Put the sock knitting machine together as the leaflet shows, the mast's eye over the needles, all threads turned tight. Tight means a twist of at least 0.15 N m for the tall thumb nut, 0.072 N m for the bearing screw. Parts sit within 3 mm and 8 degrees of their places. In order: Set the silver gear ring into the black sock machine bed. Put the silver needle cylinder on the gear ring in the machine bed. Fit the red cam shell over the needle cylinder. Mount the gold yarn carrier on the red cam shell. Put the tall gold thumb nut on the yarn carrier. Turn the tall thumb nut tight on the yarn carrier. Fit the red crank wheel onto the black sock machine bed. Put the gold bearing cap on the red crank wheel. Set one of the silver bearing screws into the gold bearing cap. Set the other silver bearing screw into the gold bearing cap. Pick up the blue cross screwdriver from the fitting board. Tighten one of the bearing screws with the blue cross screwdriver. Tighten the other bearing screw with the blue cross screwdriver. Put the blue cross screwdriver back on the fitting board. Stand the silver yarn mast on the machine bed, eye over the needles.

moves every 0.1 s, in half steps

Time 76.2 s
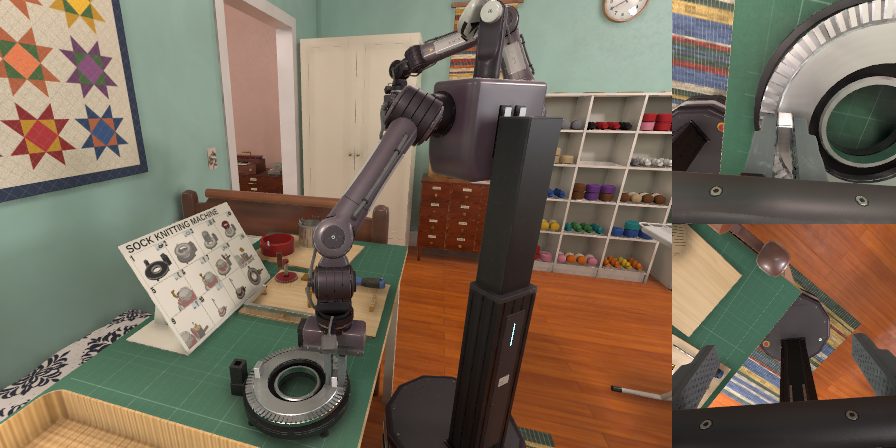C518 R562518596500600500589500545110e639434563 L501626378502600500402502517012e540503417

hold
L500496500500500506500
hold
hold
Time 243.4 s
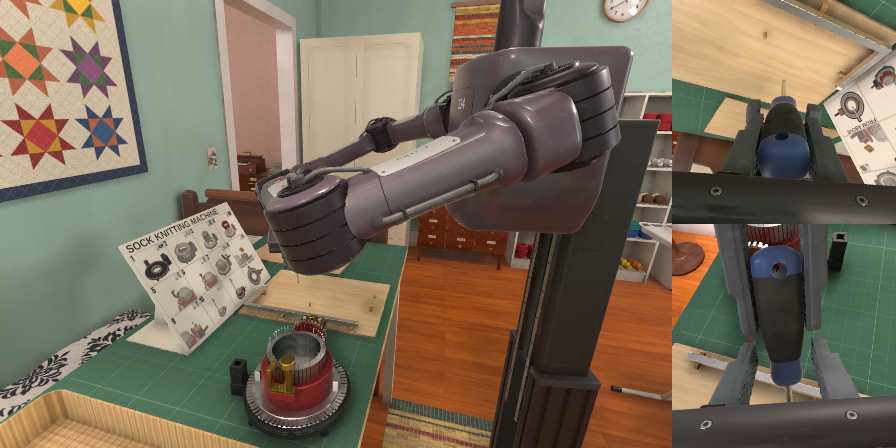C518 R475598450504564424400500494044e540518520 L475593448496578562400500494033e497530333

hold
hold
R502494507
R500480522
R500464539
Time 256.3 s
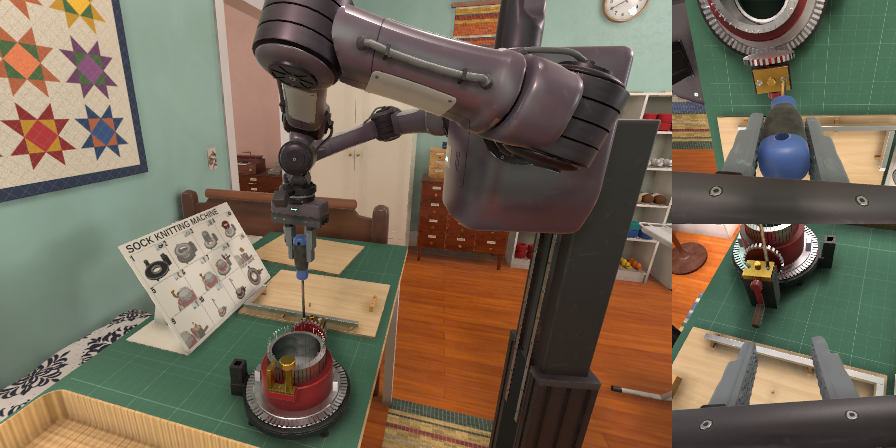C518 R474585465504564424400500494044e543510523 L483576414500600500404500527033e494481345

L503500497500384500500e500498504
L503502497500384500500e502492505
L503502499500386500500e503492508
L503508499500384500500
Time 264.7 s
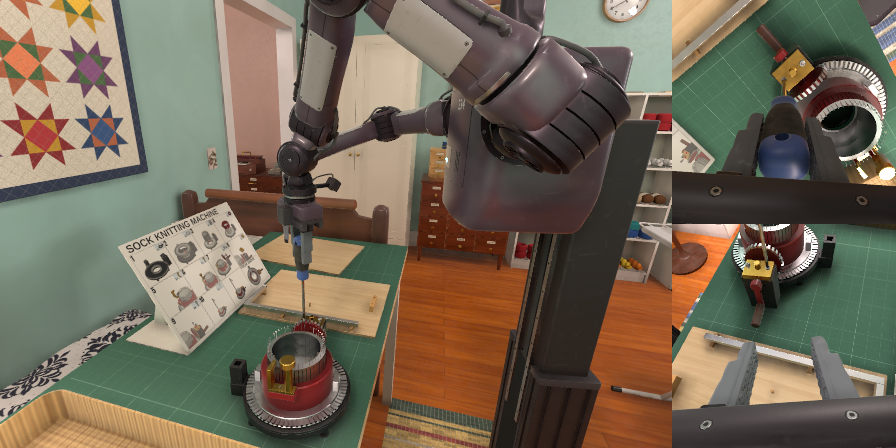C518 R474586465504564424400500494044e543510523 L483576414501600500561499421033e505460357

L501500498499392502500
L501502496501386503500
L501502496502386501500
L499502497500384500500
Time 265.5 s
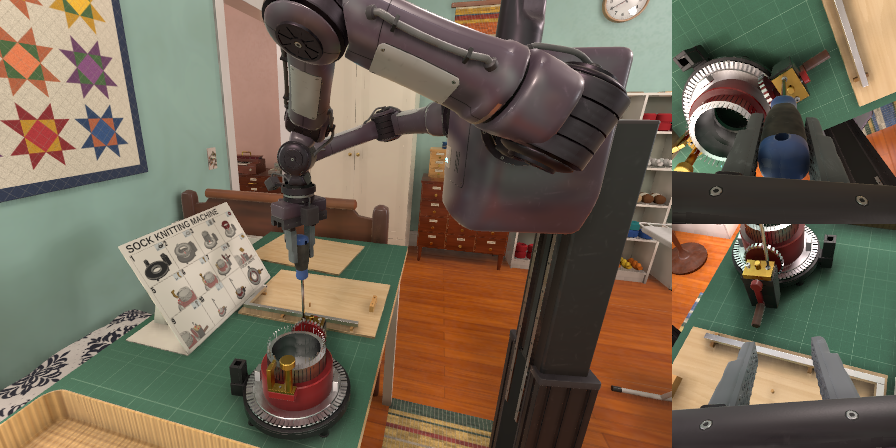C518 R474586465504564424400500494044e543510523 L483576414501600500565500576033e497474348

L501502496499384502500e490524492
L501502496500384500500e494514493
L501502496500386500500
L503502497499386502500
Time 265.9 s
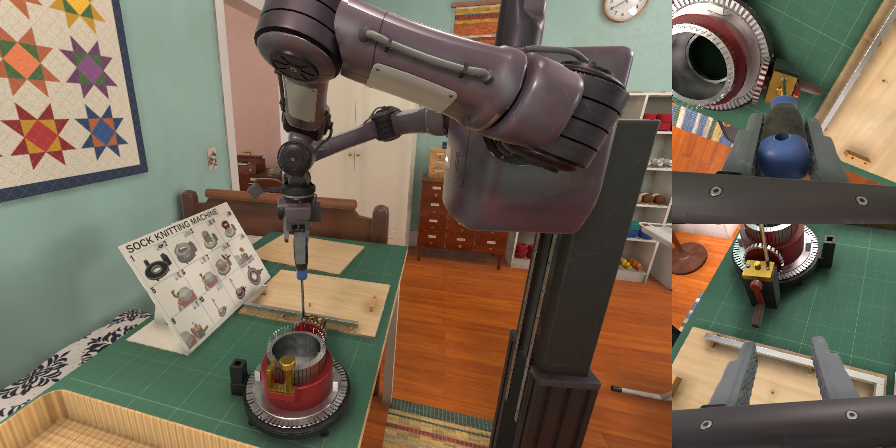C518 R474585465504564424400500494044e543510523 L483576414501600500483500598033e495479345

L503502497499384502500e493520495
L501502496500384500500e499502502
L501502496500384500500e500500504
L503502497500384500500e502494505
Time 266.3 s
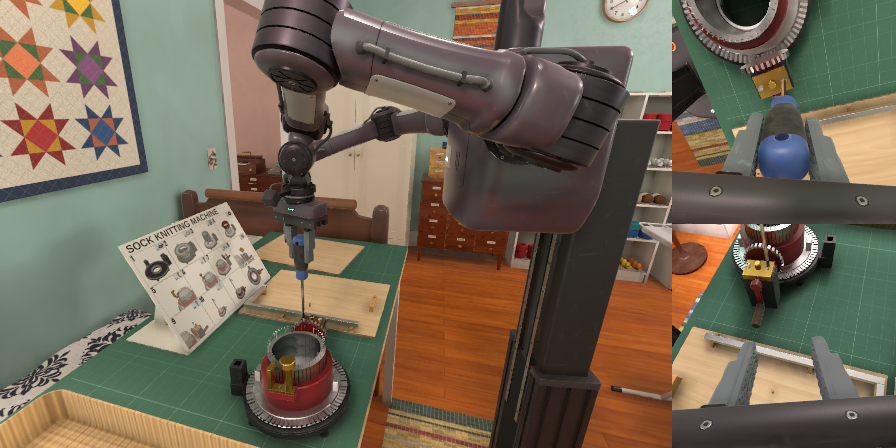C518 R474586465504564424400500494044e543510523 L483576414501600501412500548033e494482344

L503502497500384500500e502492505
L503502497500384500500e501496503
L503502497500384500500e500500504
L503502499500384500500e500500506
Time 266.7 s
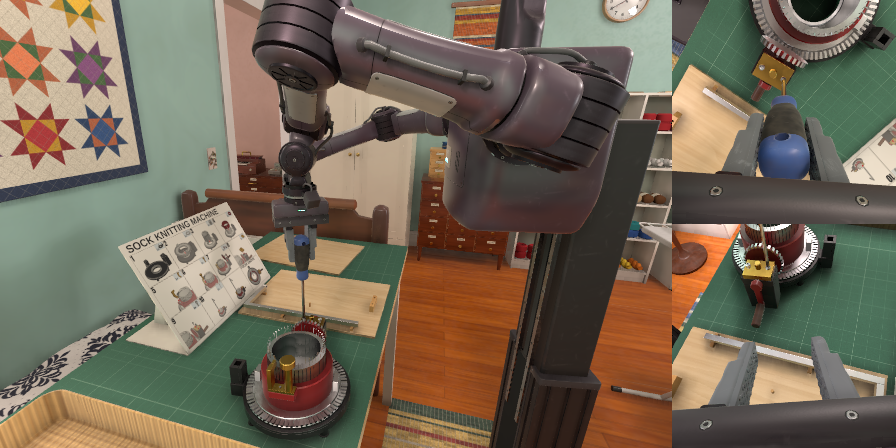C518 R474586465504564424400500494044e543510523 L483576414500600501408501462033e494482344

L503508499500384500500
L503514499500400500500e495522502
L501514496500482500500
L501512496500572500500
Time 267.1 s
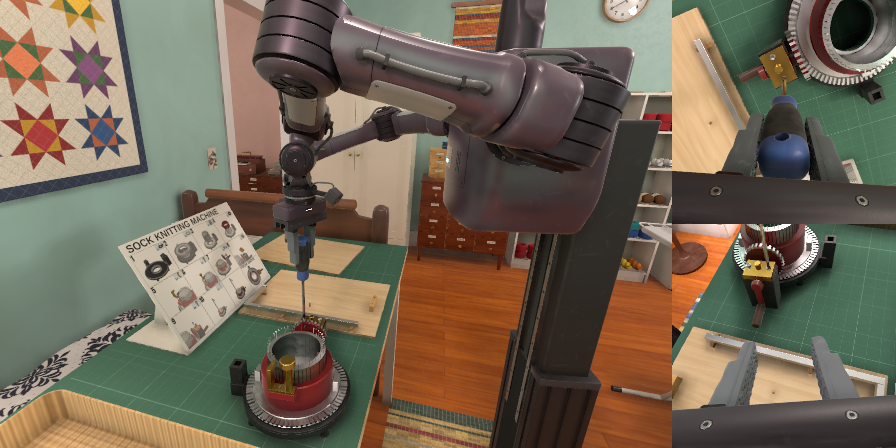C518 R474585465504564424400500494044e543510523 L483577414500600501428501431033e494484344

L501514496499610502500e506476511
L501514496499618502500e507472514
L500514496499618502500e505482509
L500514494499618502500e507482509
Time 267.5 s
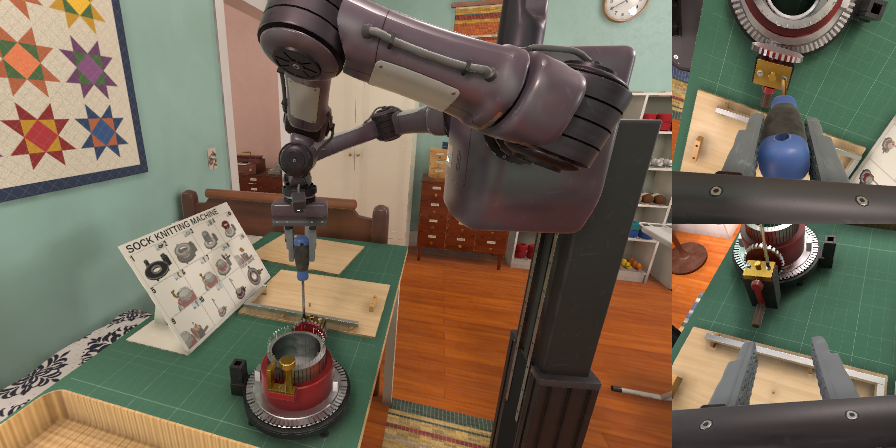C518 R474586465504564424400500494044e543510523 L483577414501600500401501511033e495479346

L500514494499620502500e510474513
L500514496499620502500e511470515
L500514496499618502500e513470520
L500514496501618503500e514470519
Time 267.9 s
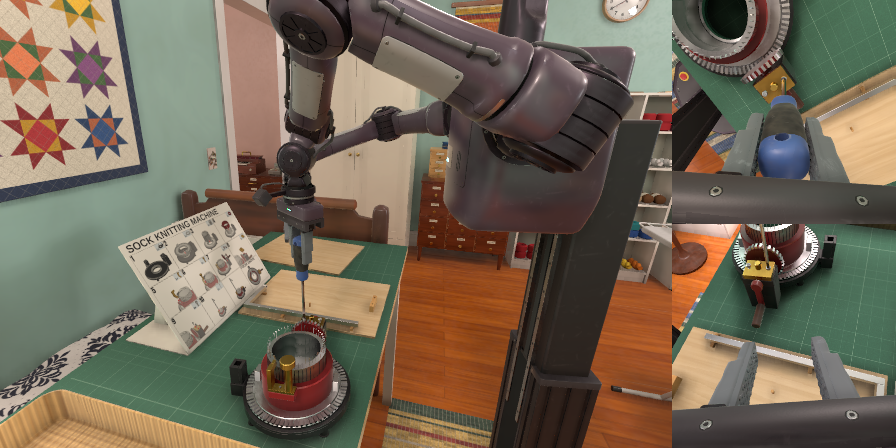C518 R474586465504564424400500494044e543510523 L483577414501600501438500578033e498472349

L501514496501618503500e515470521
L501514496501620503500e516470524
L501514496500620504500e518472524
L501514496501618503500e519472527
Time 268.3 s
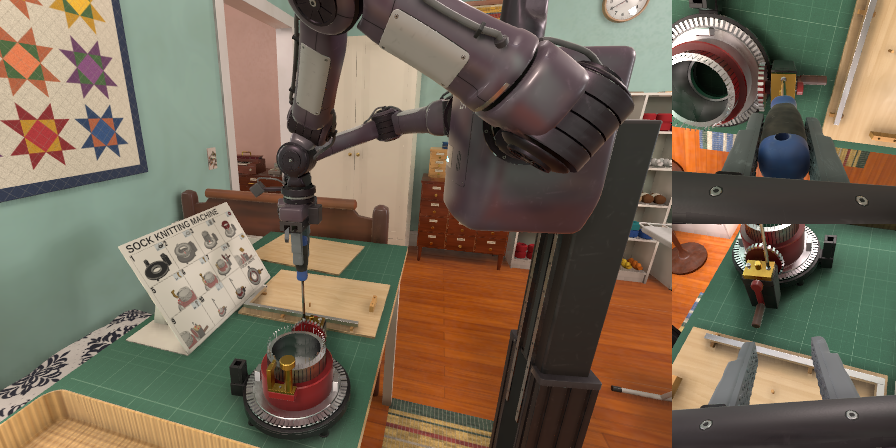C518 R474586465504564424400500494044e543510523 L483577414501600501522499598033e501466353

L501514496499618502500
L501514496501620503500e513484520
L501514496501620503500e503498508
L501514496501618503500e502502507
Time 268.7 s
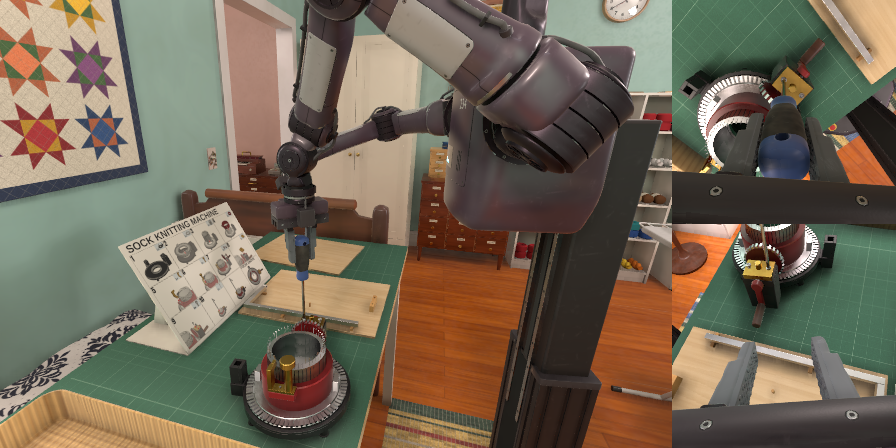C518 R474586465504564424400500494044e543510523 L483577414501600500594499534033e505461357

L500514496501618503500e500502504
L501514496501618503500e497504501
L501514496501620503500e500500506
L501512496501620503500e502498505
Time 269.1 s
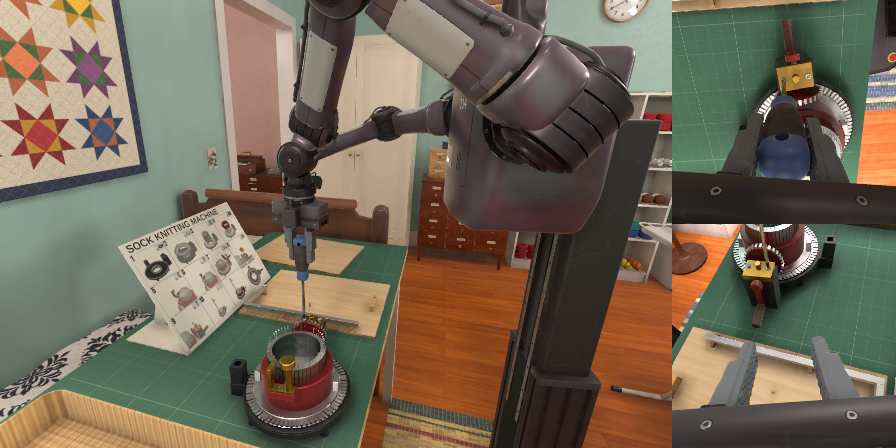C518 R474585465504564424400500494044e543510523 L483577414501600500585499448033e505461357

L501506496501618503500e505496504
L501500496501610503500e507492503
L501500496501570503500
L501500496
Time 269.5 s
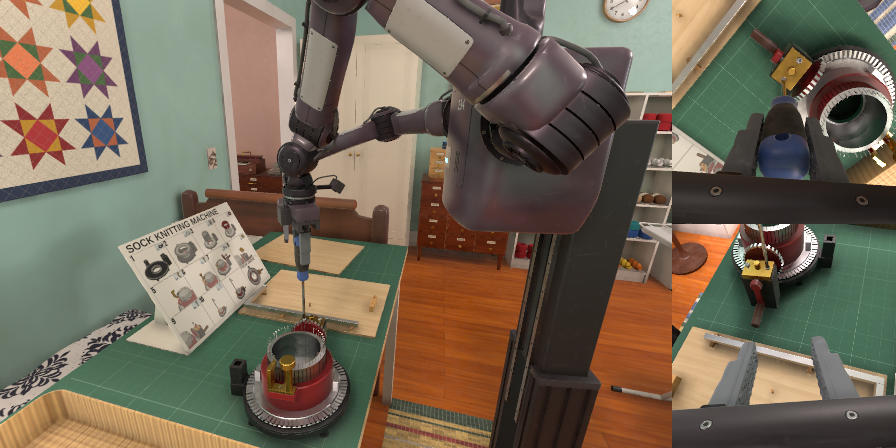C518 R474586465504564424400500494044e543510523 L483577414501600500537500407033e506460357

hold
hold
hold
hold
L499498497500452500500
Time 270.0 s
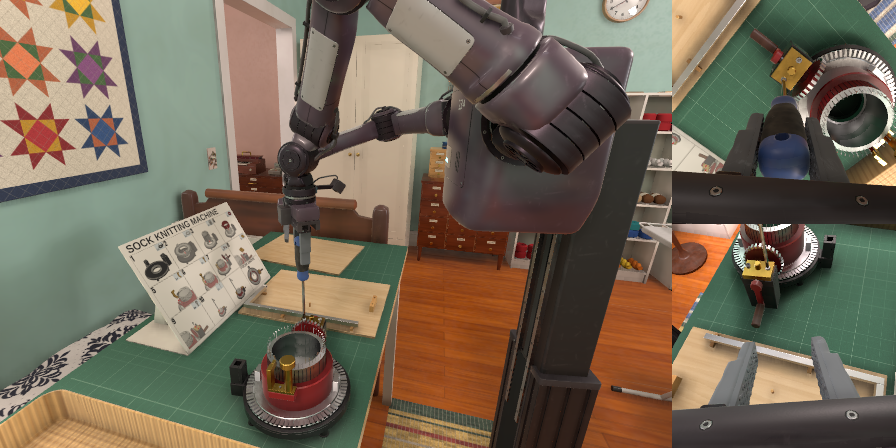C518 R474585465504564424400500494044e543510523 L483577414500600500537500407033e506459357

L499498497500402500500
L501500498502386501500
L501502496500384500500
L501502498500384500500
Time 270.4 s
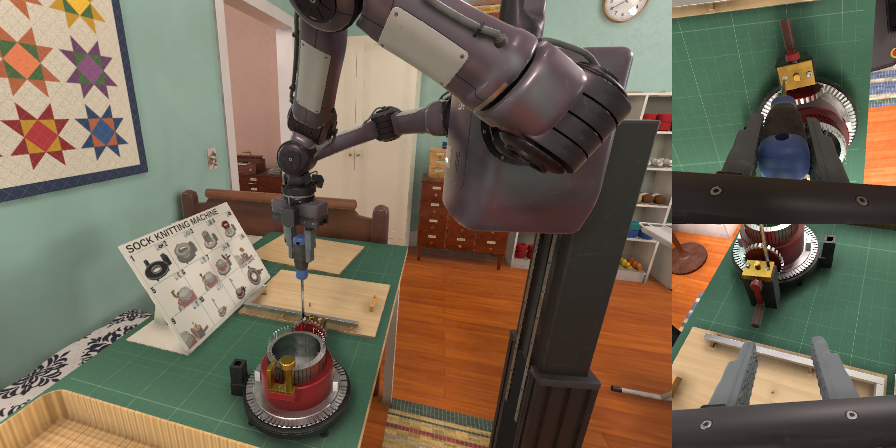C518 R474585465504564424400500494044e543510523 L483576414501600501593500464033e501466352

L503502499500384500500
L501500498500384500500e485526488
L501502496500384500500
L503502497499386502500
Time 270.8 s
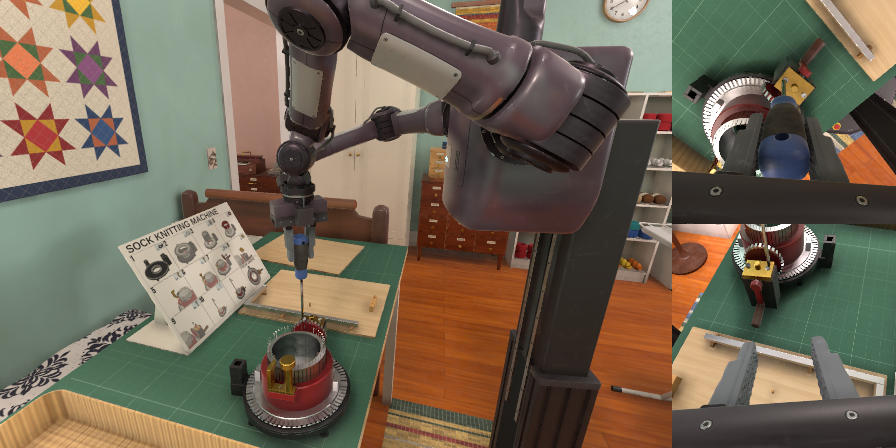C518 R474585465504564424400500494044e543510523 L482576414500600501592499540033e498472348

L503502497499386502500
L501502496500384500500e490526492
L501502496501384498500
L503502497500384500500
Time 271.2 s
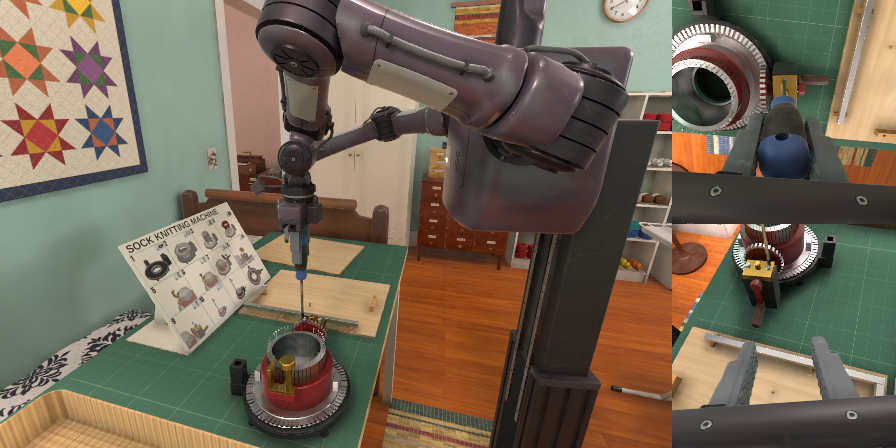C518 R474586465504564424400500494044e543510523 L482576414500600500516500599033e495479345

L504502495500384500500e493520495
L504502495500384500500e499500502
L503502497500384500500e500498504
L503502497500384500500e500498504
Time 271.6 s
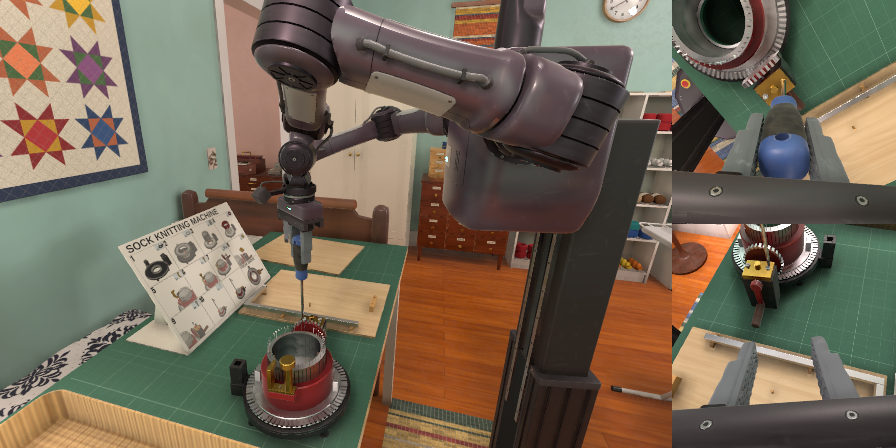C518 R474585465504564424400500494044e543510523 L482576413500600500433500574033e494482344

L503502497500384500500e502492505
L503502497500384500500e502494505
L504502500500384500500e500498504
L504502500500384500500e499502502
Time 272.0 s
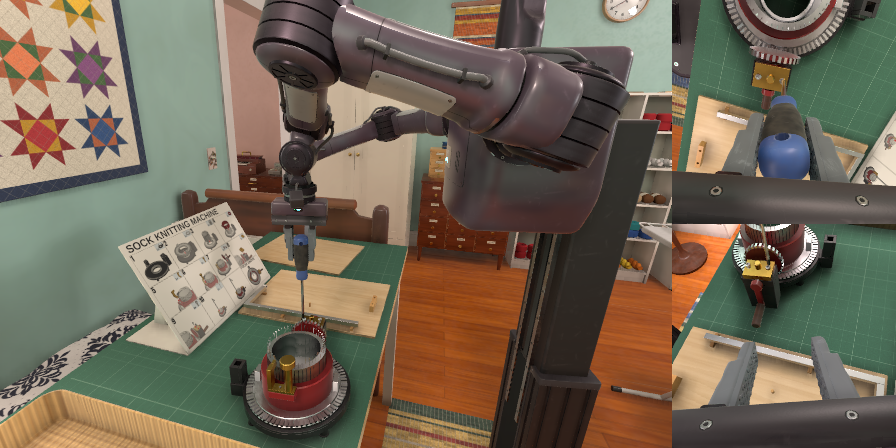C518 R474586465504564424400500494044e543510523 L483576413500600500400500494033e494481345

L503502499503384499500e501498503
L503508499503384499500e499504502
L503514497500400500500e496516500
L501512496500482500500e499504504
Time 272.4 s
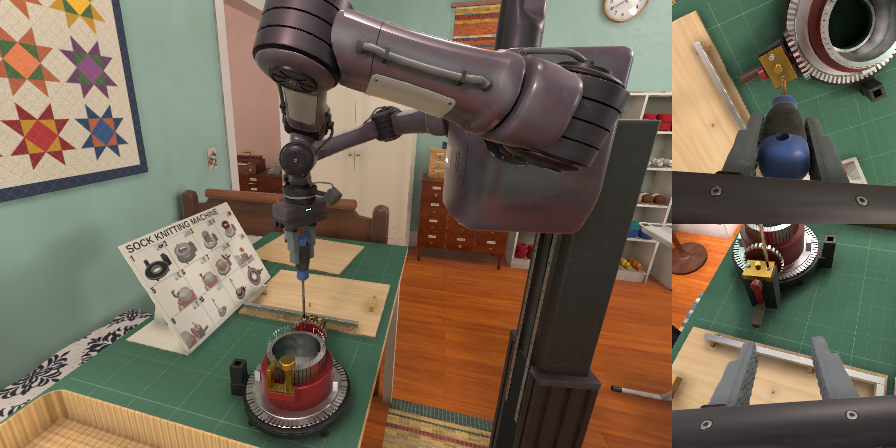C518 R474585465504564424400500494044e543510523 L483576414500600500438500422033e494483345

L500512494500572500500e505482509
L500512494499610502500
L501512496499618502500
L500512496499618502500
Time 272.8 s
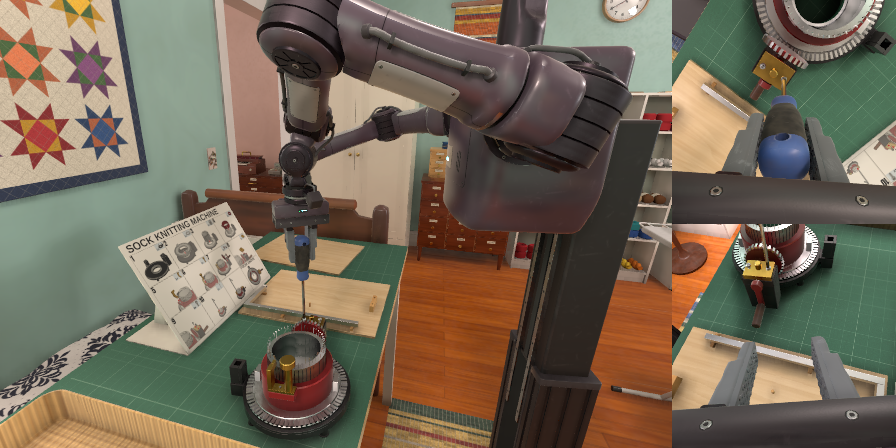C518 R474586465504564424400500494044e543510523 L483576414500600501402501479033e495478346

L500512496499618502500
L500512496499620502500
L502512494499620504500
L500514494500618504500e514470519
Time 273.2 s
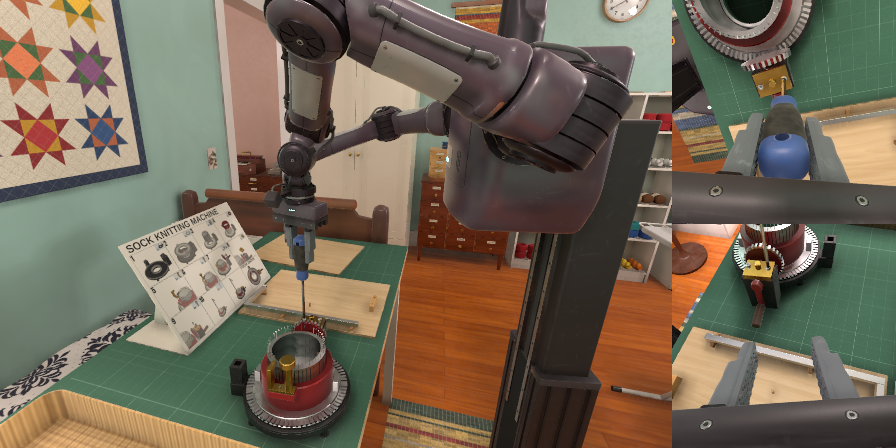C518 R474586465504564424400500494044e543510523 L483576414501600501422500563033e497473348

L500514496499618502500e516468524
L500510496499618502500e518468526
L500512496499618504500e518470524
L501512496500618504500e519472527
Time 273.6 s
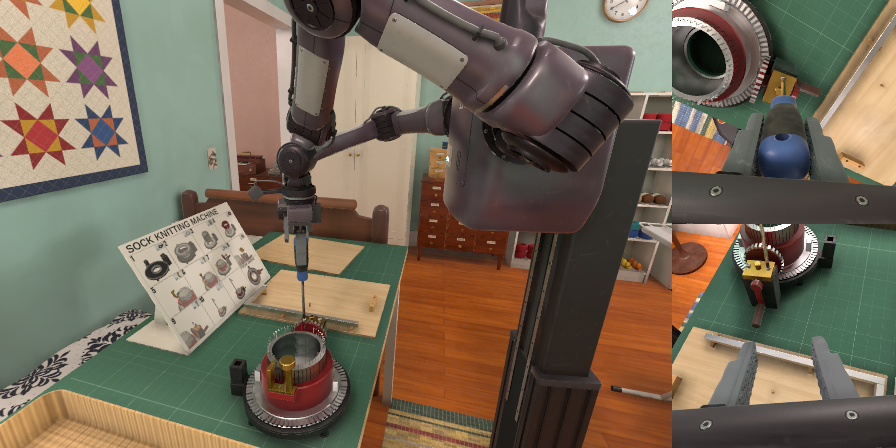C518 R474585465504564424400500494044e543510523 L483577414501600501499499600033e501466352

L501512496500620504500e521472528
L500512496499620502500
L500512496499618502500e510488517
L501512496501618503500e500502504
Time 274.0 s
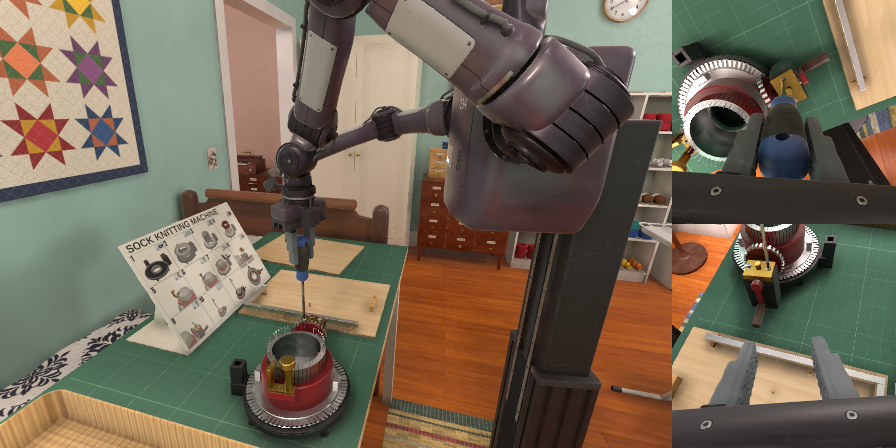C518 R474585465504564424400500494044e543510523 L483577414501600501578499563033e505461357

L501512496501618503500e499504504
L501512496501618503500e502500507
L501512496501618503500e500502506
L501512496501618503500e500502504
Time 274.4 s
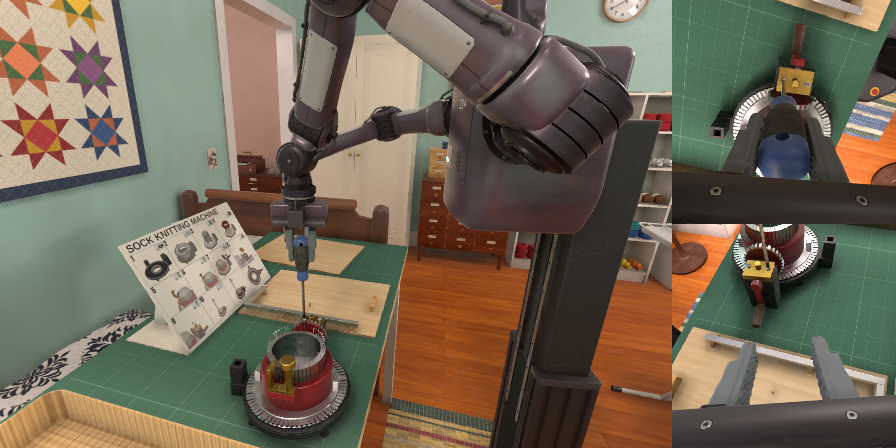C518 R474585465504564424400500494044e543510523 L483577414501600501598499479033e505461357

L501510496501618503500e499502504
L501504496501618503500e500500500
L501498496501602503500
L500498496501520503500
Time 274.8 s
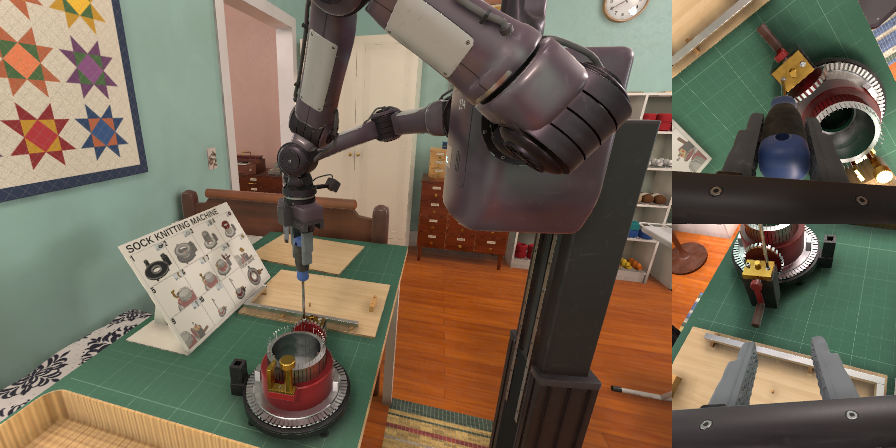C518 R474586465504564424400500494044e543510523 L483577414501600500556500417033e506460357

L501498498499432502500
L499498497499392502500
L499500497500386500500
L499502497502384501500
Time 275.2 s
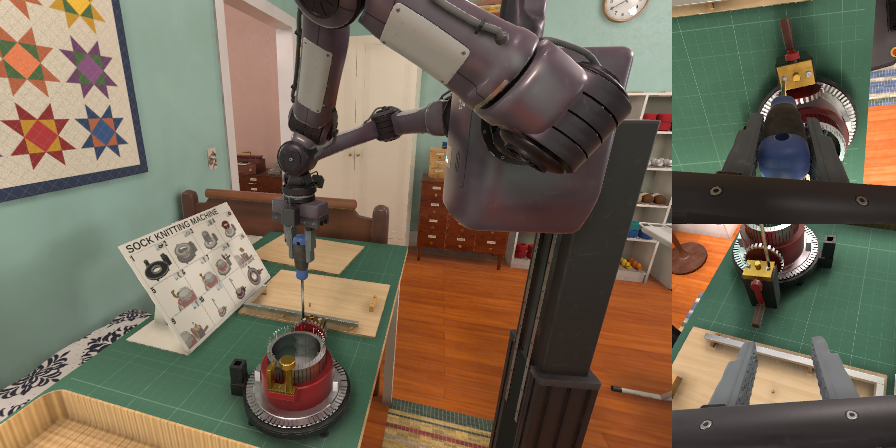C518 R474585465504564424400500494044e543510523 L483576414501600500593500463033e502465353

L501502498500384500500
L501502498500384500500
L501502496499384502500
L501502496499384502500
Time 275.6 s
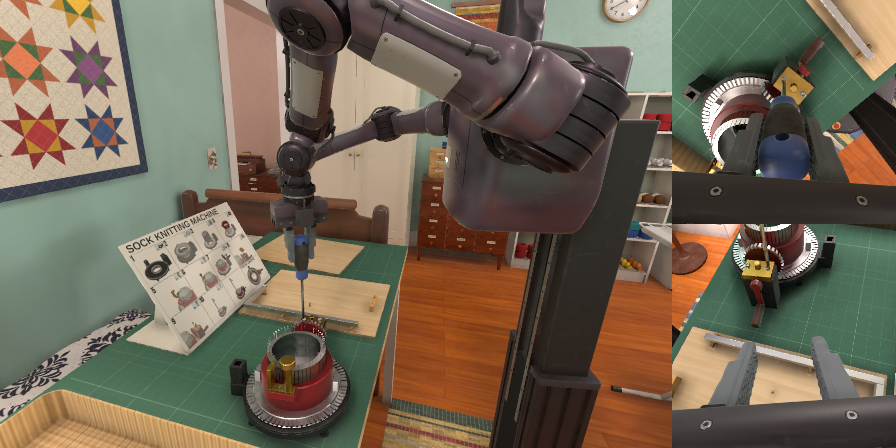C518 R474585465504564424400500494044e543510523 L482576414501600500587499550033e498472348

L501502496499386502500
L501502496502384501500e491524490
L501502496502384501500e494514493
L503502497500384500500
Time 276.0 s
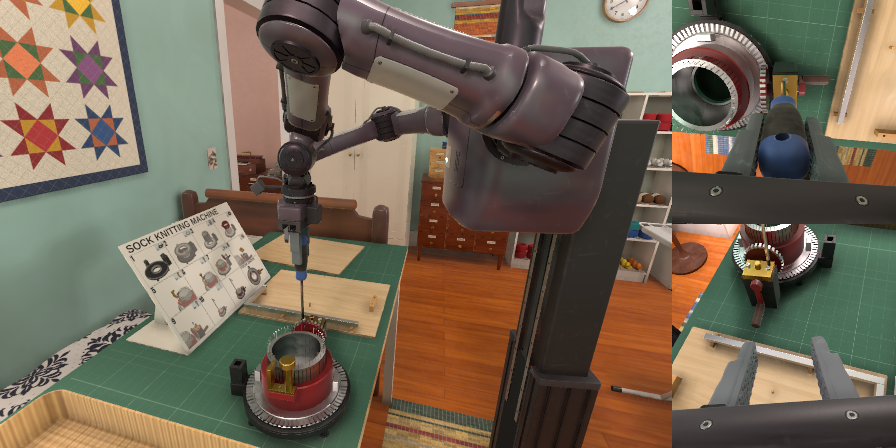C518 R474585465504564424400500494044e543510523 L482576413500600500516500599033e495478346

L503502497500384500500e493522497
L503502497500384500500
L503502497500384500500e499506502
L503502497500384500500e501498503
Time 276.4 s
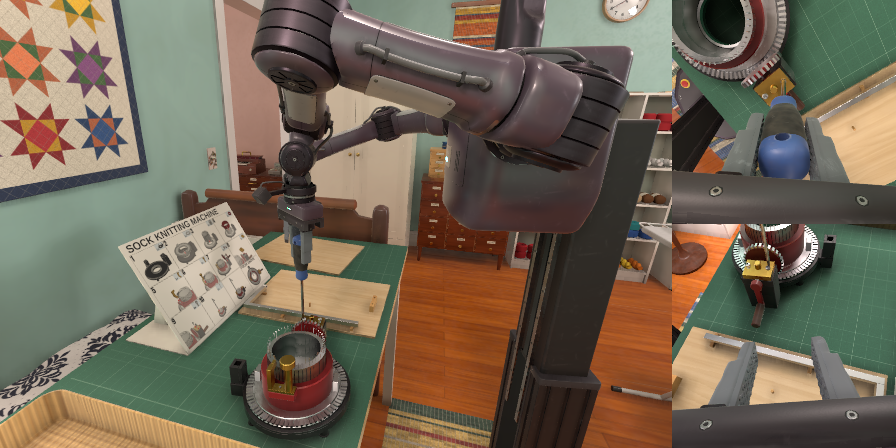C518 R474586465504564424400500494044e543510523 L482576413500600500433500574033e494482344

L503502497500386500500e500498504
L503502497500384500500e500496504
L503504497500384500500e501496503
L503504497500384500500e501496503
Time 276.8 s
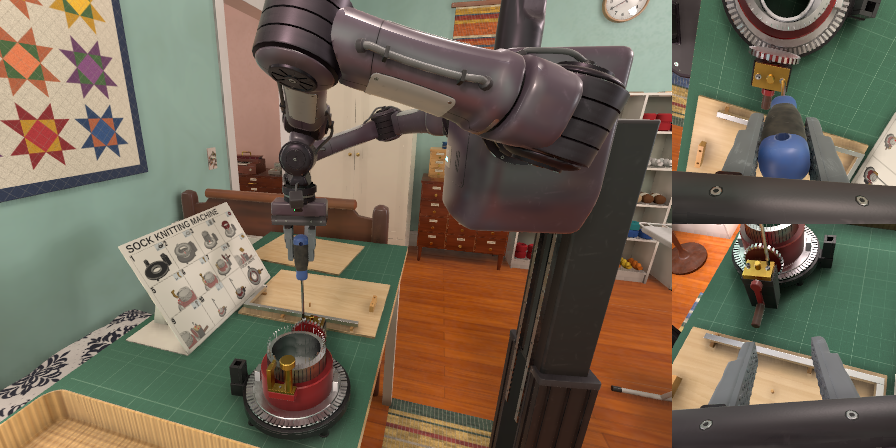C518 R474586465504564424400500494044e543510523 L483576413500600500400500494033e494482345

L504504500502384501500e499502502
L503510499502384501500e499502502
L503516499503400499500e497510501
L501518498502482501500e499504502
